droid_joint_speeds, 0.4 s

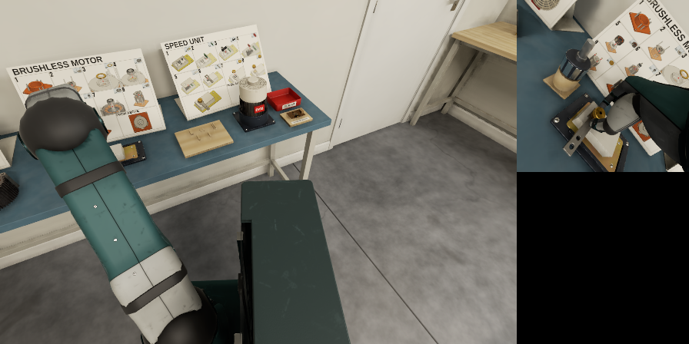R joints 54 39 81 22 0, 470 -549 64, 1 -1 -100, 58 -81 2, 15, tips 16 27 125, 15 68 126, 7 45 69. Torso joints 490. Base. Head -92 48. Camera -63 94 641, -2 -67 -74, -100 4 0

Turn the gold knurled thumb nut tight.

[0.00, 0.01, -0.01, 0.00, 0.00, 0.96, -0.039, 0.024, -0.002, 0.036, -0.022, -0.002, 0.000, 0.000, 0.000, 0.000, 0.000, 0.000, 0.000, 0.00, 0.00]
